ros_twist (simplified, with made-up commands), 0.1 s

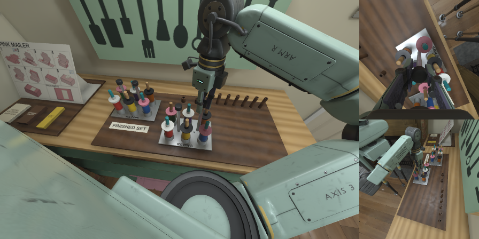R 524 91 214, -1 -1 -100, -98 22 0, 25. Base. Head 26 52. Camera 223 33 514, 55 27 -79, 44 -90 0

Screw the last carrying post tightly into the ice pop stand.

twist: {linear: {x: 0.000, y: -0.001, z: -0.046}, angular: {x: 0.00, y: 0.00, z: 0.00}}
gripper: {position: 0.000}
cmd_vel: {linear: {x: 0.000, y: 0.000}, angular: {z: 0.00}}
head: {pan: 0.00, tilt: 0.00}
